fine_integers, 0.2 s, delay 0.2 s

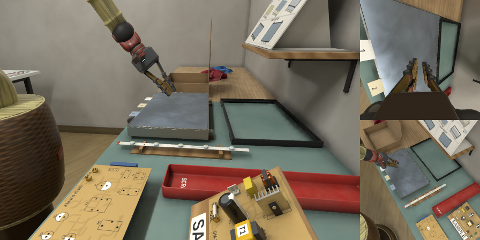R 617 107 87, 59 -23 -77, 73 -26 63, 14. Base. Camera 455 -744 300, 22 90 -37, 97 -24 0
61742,10718,8744,20699,14485,5019,1400,0,0,0

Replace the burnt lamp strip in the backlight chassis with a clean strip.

54498,16211,7151,17229,11978,7432,1400,5,8,-1
